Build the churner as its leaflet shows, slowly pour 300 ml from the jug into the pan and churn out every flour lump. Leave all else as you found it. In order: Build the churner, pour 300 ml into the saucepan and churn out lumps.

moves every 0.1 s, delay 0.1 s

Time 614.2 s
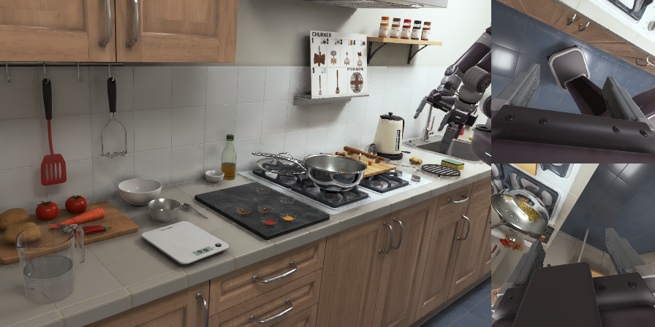C516 R683571684454583469588539473094e754471688 L674573614495594533561476575094e727471596

hold
R501497500 L500497500
R501491500e500492500 L500491500e500492500
R500484500e498483500 L501484500e499483500
R500478500e500479500 L501478500e501479500
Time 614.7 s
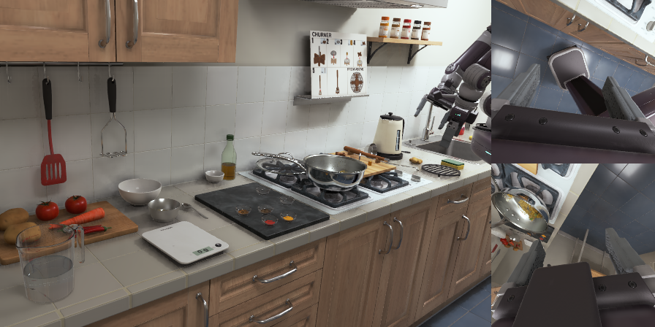C516 R684568684454583469588539473094e755470688 L674570614495594533561477575094e727470596

R500475500e504479499 L500475500e504479500
R501475500e504479499 L500475500e503479500
R501478500e501479500 L501478500e501479500
R500479500e500479500 L501479500e500479500
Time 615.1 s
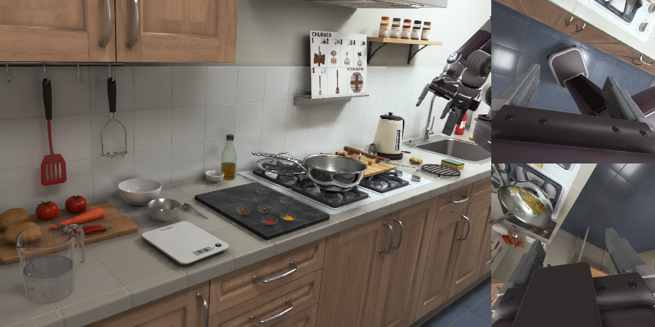C516 R684558684454583469588539473094e756461688 L674560614495594533561477575094e728460596

R500480500e499479500 L500480500e499479500
R500480500e499479500 L500480500e498480500
R500481500e498480501 L500482500e498480500
R500486500e495482501 L500486500e495481500
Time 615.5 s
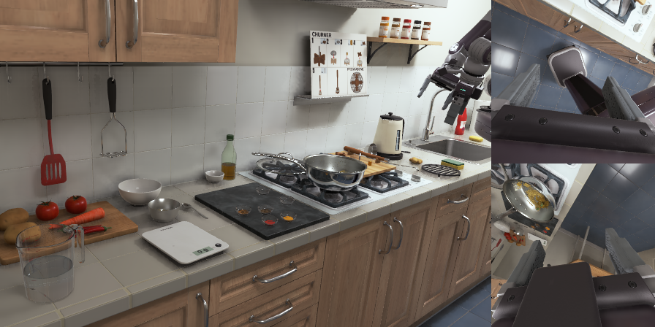C516 R683549684454583469588539473094e756452688 L674551614495594533561477575094e728451596

Re496490501
hold
hold
hold
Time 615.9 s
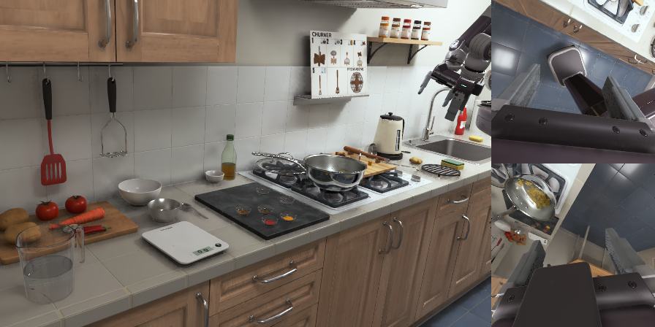C516 R683547684454583469588539473094e754447689 L674549614495594533561476575094e726446596

R501499500
hold
B502504496
B506511489
B510519480
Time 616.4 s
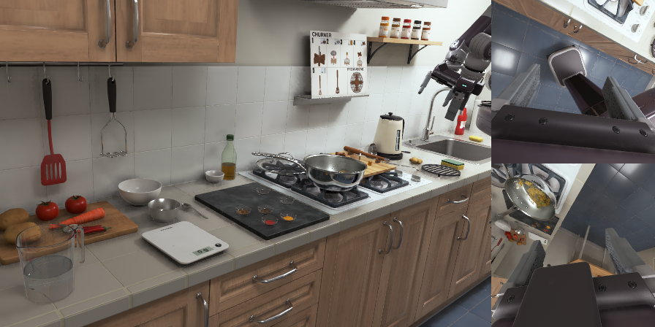C516 R684546685454583469588539472094e754447688 L674549614495594533562477575094e726446595

B514527472
B518534465
B521541459
B524546454
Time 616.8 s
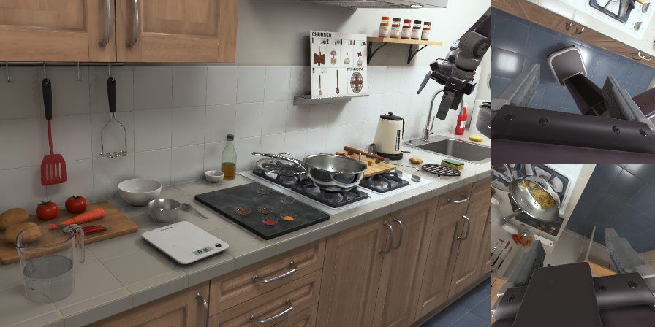C516 R680546680451583473585539465094e751447678 L665548611498594533568477570094e715446588

B528550448
B530553444
B532557440
B533560438
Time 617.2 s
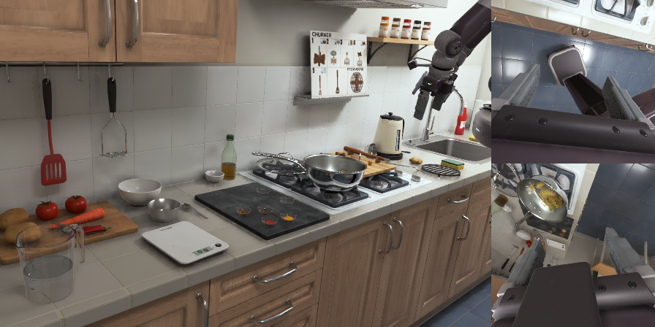C516 R672546673448583481579539452094e741447660 L646549606503594534578477559094e692446576

B533560437
B534560437
B533559439
B531557441
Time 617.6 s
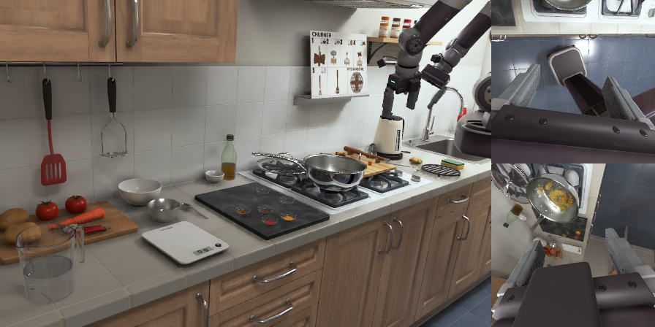C516 R660546665445583492568539438094e726447640 L622549605510594532587476542094e661446567

B529553444
B527549449
B525545454
B521539460
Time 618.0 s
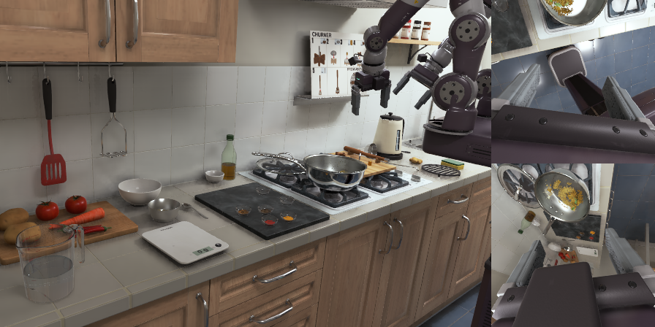C516 R647546661445583502556539426094e705447622 L598549609516594530594476525094e627446564

B516532468
B513525474
B509517482
B505510490
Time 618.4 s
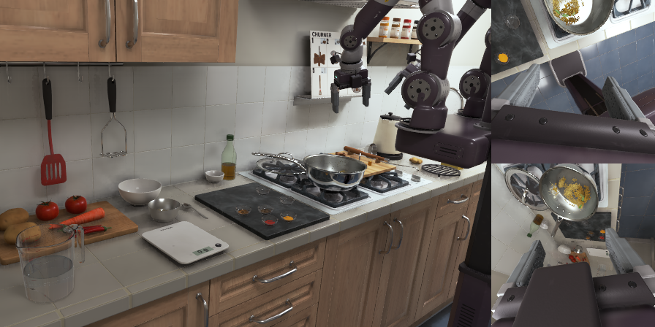C516 R640546659445583507549539422094e697447617 L587549612518594528596476517094e616446565

hold
hold
hold
hold
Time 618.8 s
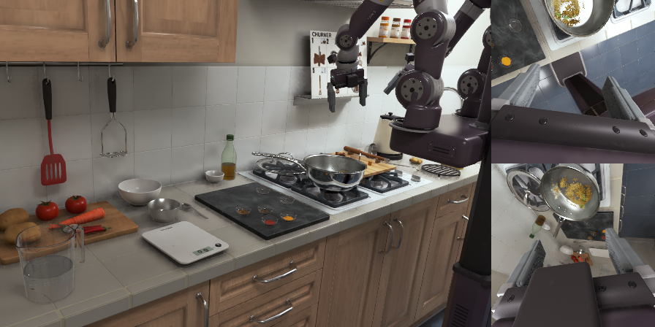C516 R639546660445583508547539421094e695447615 L586549613519594528596476515094e613446565

hold
hold
R494501508499503501500
R490502518497507501500
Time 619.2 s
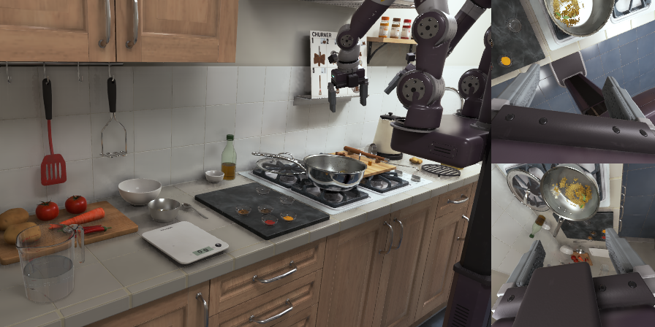C516 R639546659445583508548539421094e695447615 L586549613519594528596476515094e613446565

R486504528496510502500
R481508537495513503500
R478513543494516503500
R478517546493519504500
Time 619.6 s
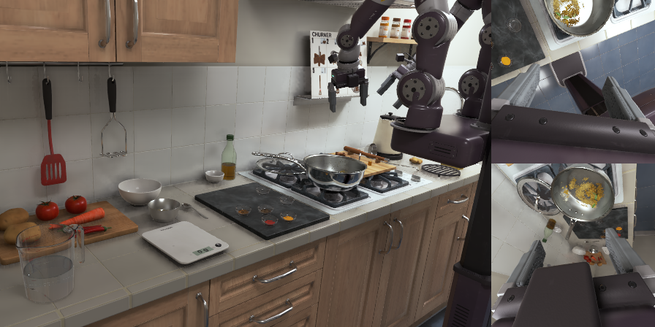C516 R634549671444582510535535413094e688448627 L586549613518594528596477515094e613446565

R479522547493520505500
R482526546493520504500
R486531543493520504500
R488535541493521504500
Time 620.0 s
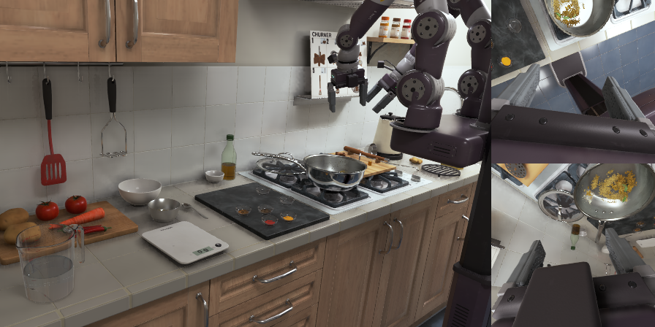C516 R625559692443581516507525403094e678456647 L586549613519594528596477515094e613446565

R492538537494521504500
R495542534493521504500
R499542529493520504500
R501540523494519504500
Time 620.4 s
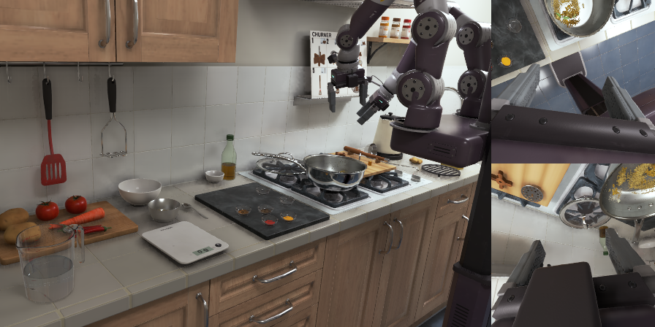C516 R621577709444580524476512404094e670471663 L586549613519594528596477515094e613446565

R503534517496516503500
R505527511497513502500
R505519506497510502500
R504512503498506501500
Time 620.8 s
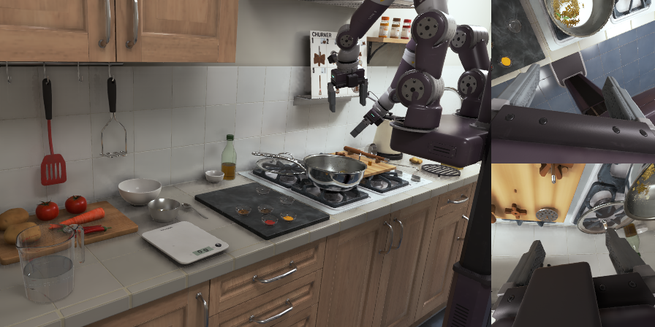C516 R622592717447579530454502411094e667485671 L586549614519594528596477515094e613446565

R502505502500503501500
hold
hold
hold
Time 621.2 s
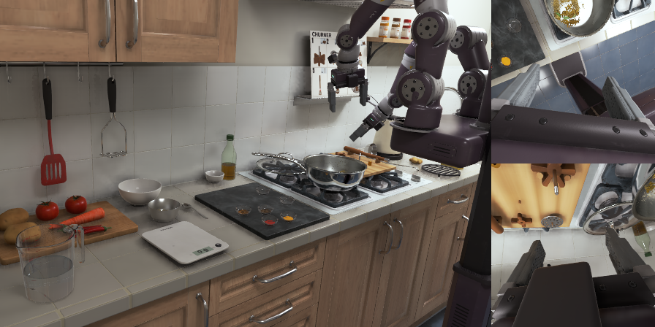C516 R623596718447579532449500414094e667488673 L586549613519594528596476515094e613446565

hold
hold
hold
R501498498
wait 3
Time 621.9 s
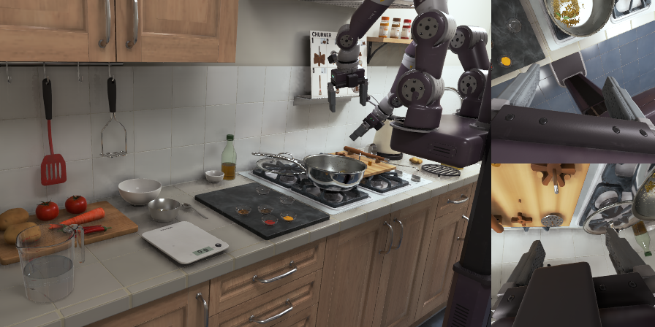C516 R623596718447579532449500414094e667488672 L586549613519594528596476515094e613446565

R496504506500500499500
R491509513
R486514520499500498500
R483517526499499498497
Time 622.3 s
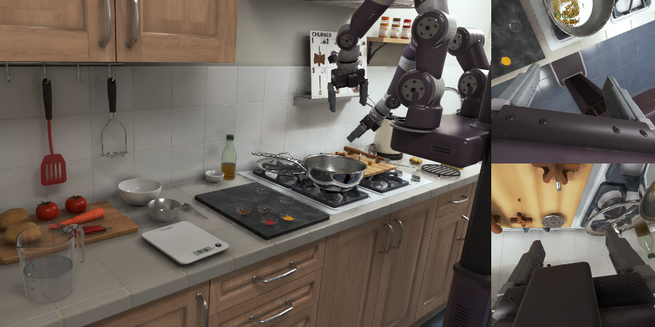C516 R621599722448580531449500414094e666490675 L586549613519594528596477515094e613446565

R481520529499499497500
R480521530499500497500
R479521531499500498500
R479520531499500498500
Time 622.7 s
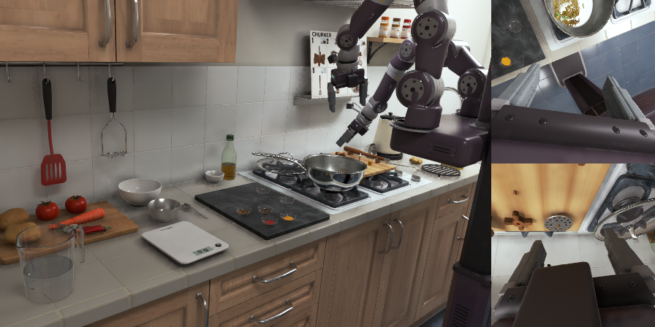C516 R612608735451583528450500413091e660501683 L586549614519594528596477515094e613446565

R481518528499500498500
R484515524500500498497
R489511518
R493506512501500499500
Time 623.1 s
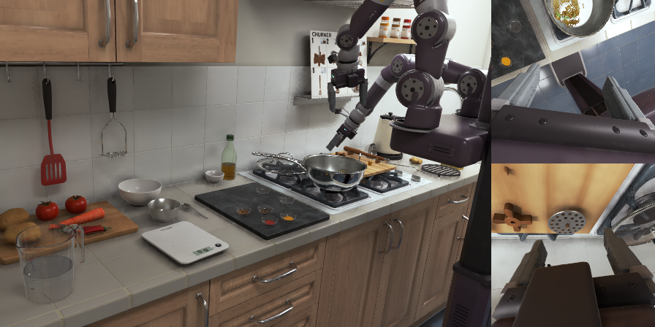C516 R605617747454585526451500413088e656517689 L586549614519594528596477515094e613446565

R497502506
R499500501
hold
hold
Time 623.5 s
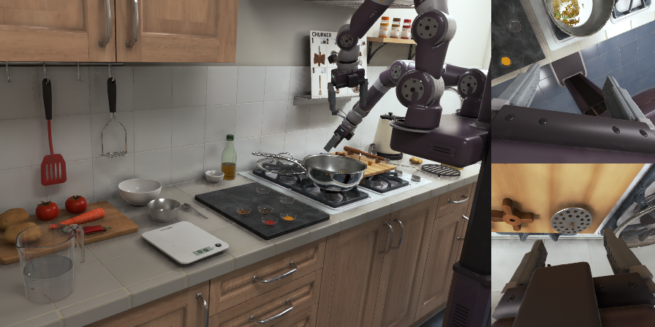C516 R604618750454585526451500413088e655522689 L586549613519594528596477515094e613446565

hold
hold
R499507500
R498515500
R498516500
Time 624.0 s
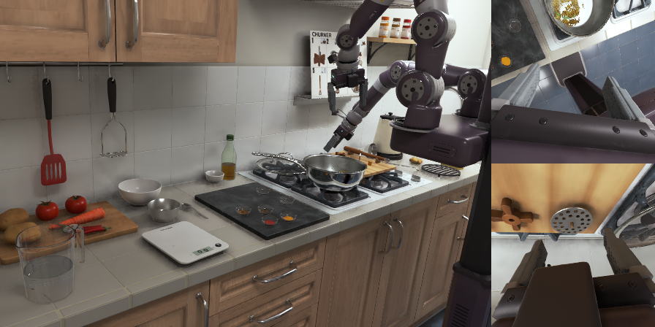C516 R603619750454585526451500413088e655524689 L586549613519594528596476515094e613446565

R498513500
R498510500
R499507500
R500504500
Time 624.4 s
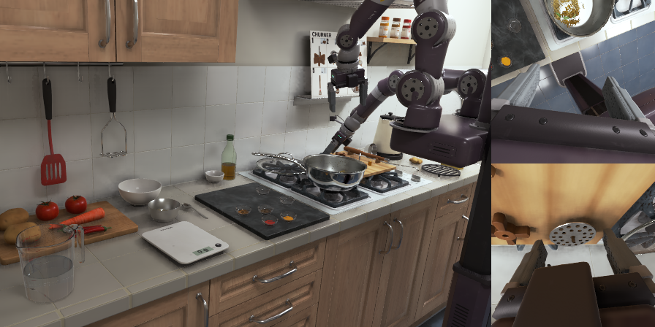C516 R602626751454585526451500413088e655532688 L586549614519594528596477515094e613446565

hold
hold
R500498499500500500473
hold
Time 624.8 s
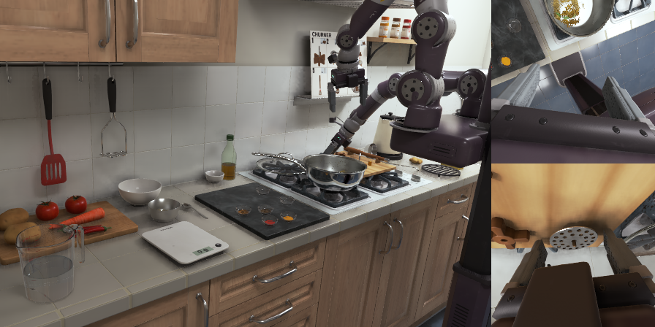C516 R602627751454585526451500413088e655534688 L586549613519594528596477515094e613446565

hold
hold
hold
R501498498500500500494
hold
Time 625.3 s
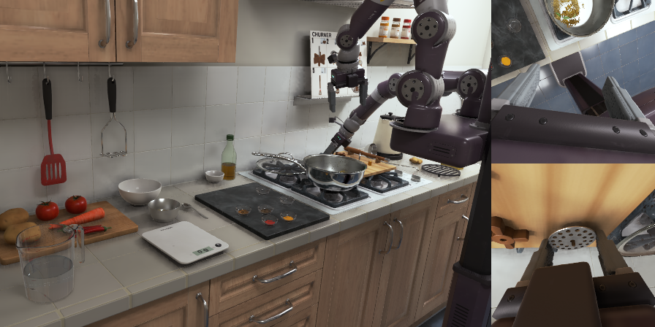C516 R602627751454585526451500413066e655535688 L586549613519594528596476515094e613446565

hold
R501499499
R501497499
R501486499
R502475497
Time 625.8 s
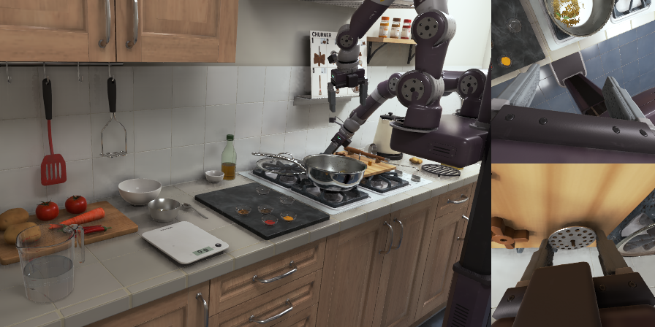C516 R602627751454585526451500413066e655534688 L586549613519594528596476515094e613446565

R510472488500500500500
R519474477
R528476468
R535480462
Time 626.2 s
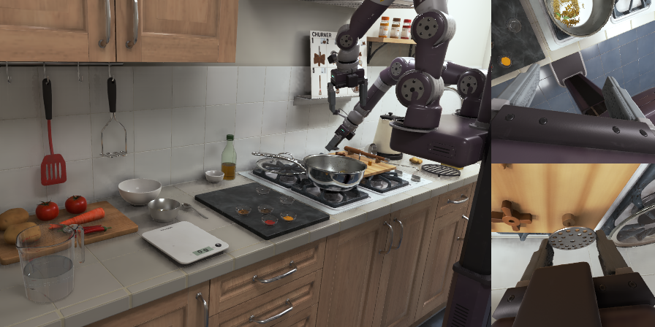C516 R605616747454585527450501413066e655517688 L586549614519594528596476515094e613446565

R538488459499498500500
R538495457499497500500e517474491
R534500460499497499500e513483494
R529502467499497499500
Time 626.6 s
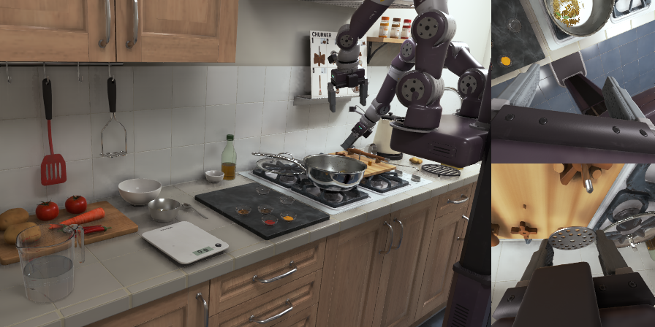C516 R620610729453584526452501412066e662500684 L586549613519594528596476515094e613446565

R521502476
R513501485499498500500
R507501491
hold
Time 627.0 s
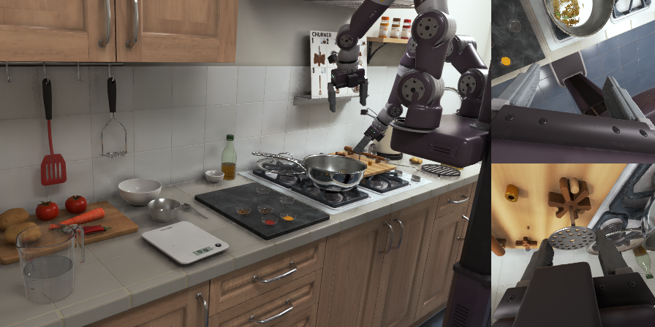C516 R629611719453585524455500411066e666497682 L586549613519594528596476515094e613446565

hold
hold
hold
R500502499
R500505499
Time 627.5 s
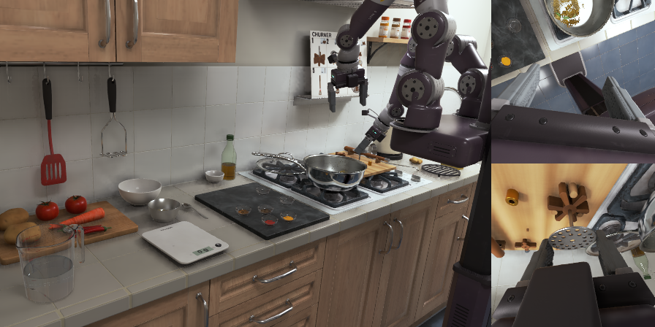C516 R629611718453585523455500411066e666497682 L586549613519594528596476515094e613446565

R500508499
R501511499
R501516498
R500519499
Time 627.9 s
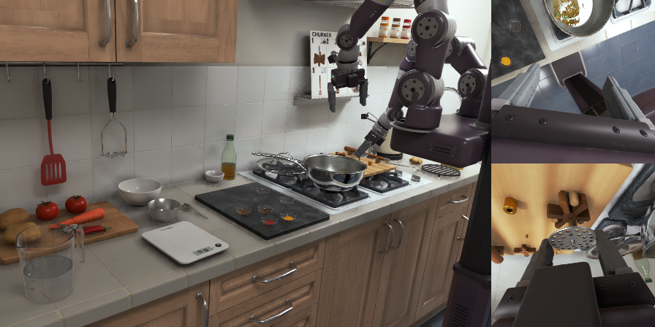C516 R629616718453585523455500410066e666501683 L586549613519594528596477515094e613446565

R501519499
R501515499
R501508499
hold
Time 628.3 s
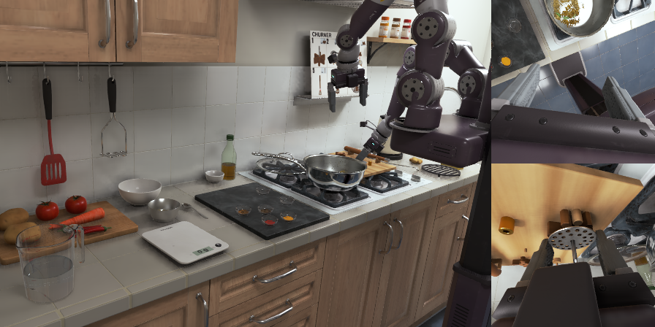C516 R629624718453585523455500410066e665508685 L586549614519594528596477515094e613446565

hold
hold
R500499499501500500517
hold
hold
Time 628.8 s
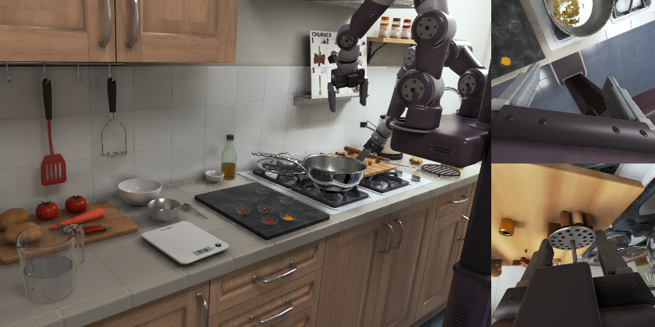C516 R629624718453585524455500411066e665509685 L586549613519594528596477515094e613446565

hold
R501492499
R501480499
R501468499
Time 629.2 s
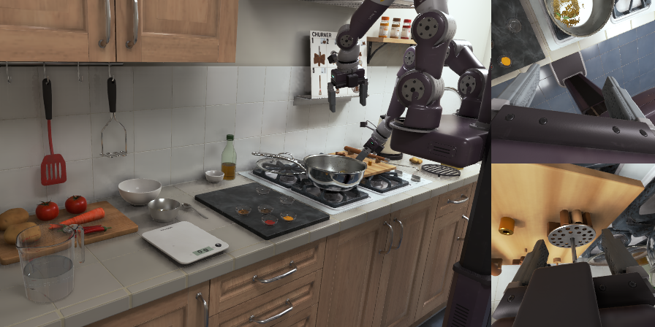C516 R629623718453585524455501411083e665508684 L586549614519594528596476515094e613446565

R502459500
R512465508499500500469
R527481521499501500500
R533501527499501500466
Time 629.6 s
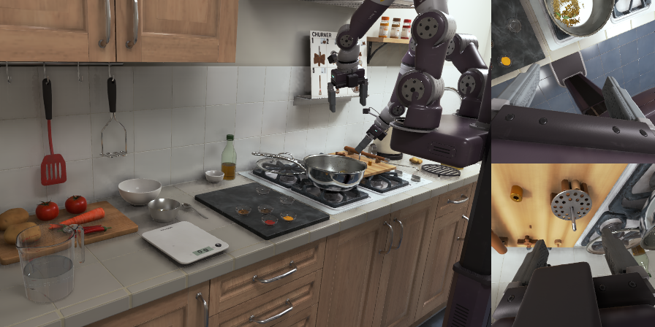C516 R631608720453585524455501411074e668494682 L586549613519594528596476515094e613446565

R532517526500501500500
R524524519
R515522510
R507514504
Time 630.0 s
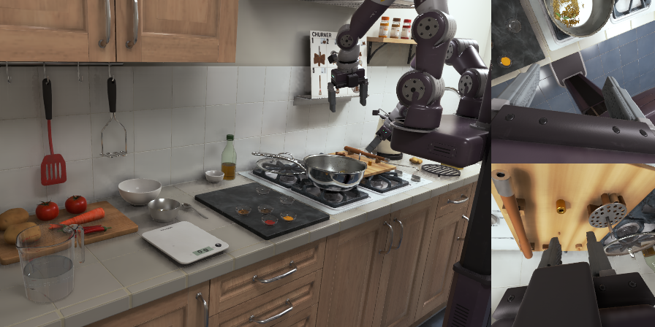C516 R645614730453585524454500411040e678501689 L586549614519594528596477515094e613446565

R503506500
hold
hold
hold
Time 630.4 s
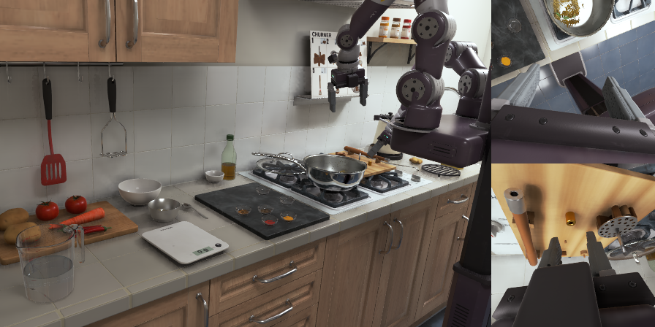C516 R647618731453585525454500411040e679505690 L586549613519594528596477515094e613446565

R499507500
R498515501
R499516500
R499512500
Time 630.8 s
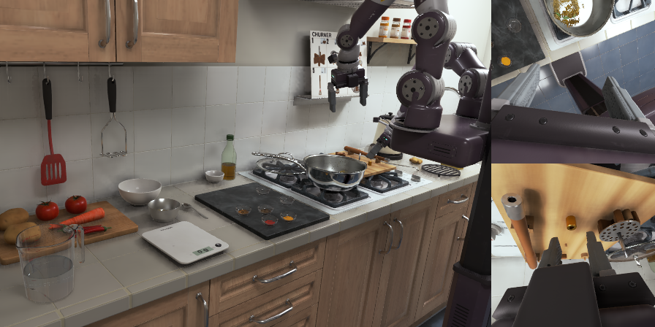C516 R646621731453585524454500411040e679508691 L586549613519594528596477515094e613446565

R499509500
R499507499
R499503499
hold
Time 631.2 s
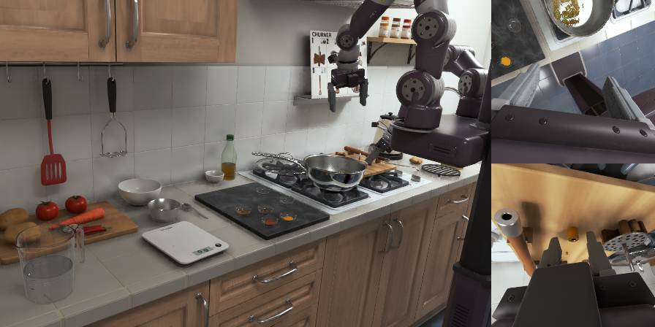C516 R646626732453585525454500411040e678513692 L586549614519594528596477515094e613446565

hold
R500499499500500500469
hold
hold
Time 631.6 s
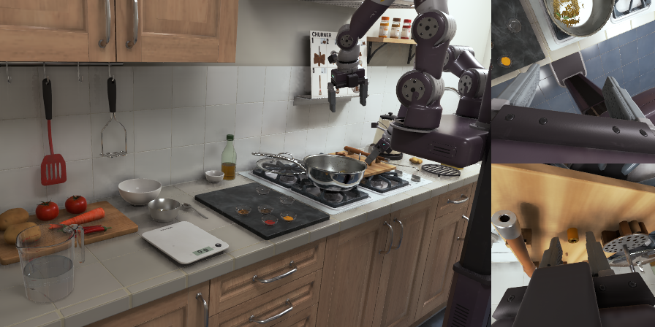C516 R645627732453585525454500411022e678513692 L586549614519594528596477515094e613446565

hold
R501499499
R501499499500500500494
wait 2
R500488499
